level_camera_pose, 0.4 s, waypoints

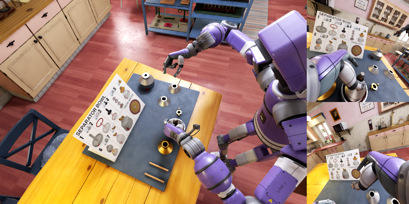R 31 646 592, -38 62 -69, -88 0 48, 26, tips 15 18 124, 15 75 126, 7 44 74, -10 40 66. L 42 811 401, 18 64 74, 97 1 -24, 37, tips 15 -10 124, 15 -82 126, 7 -44 71, -10 -41 63. Base. Camera 1874, -7 84 55, 100 8 0
R508662398462562431412500548026t500500500i500500500m500500500r500500500 L511703350518564574597501476037t500500500i500500500m500500500r500500500 B500500500

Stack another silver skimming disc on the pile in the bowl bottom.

Rm500500499r500500499 L507691366501564577600501498037i500499500m500500503r500501502
